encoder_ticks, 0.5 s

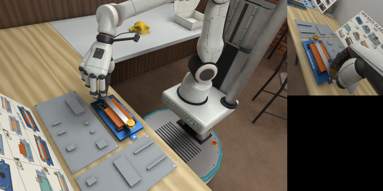R joints 33 2 113 23 68 -107, 527 -136 66, -1 2 -100, 81 58 1, 20, tips 20 44 176, 34 85 178, 9 85 177, -14 57 91, -30 56 81. Torso joints 323. Base. Camera 837 395 616, -53 -52 -67, -77 63 12
2418,2076,3332,2314,2826,826,20,20,44,176,34,85,178,9,85,177,-14,57,91,-30,56,81,323,0,0,2048

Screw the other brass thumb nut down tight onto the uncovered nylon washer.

2350,1945,3465,2286,2509,1352,5,23,61,171,32,76,175,8,75,173,-14,58,83,-30,57,75,323,0,0,2048
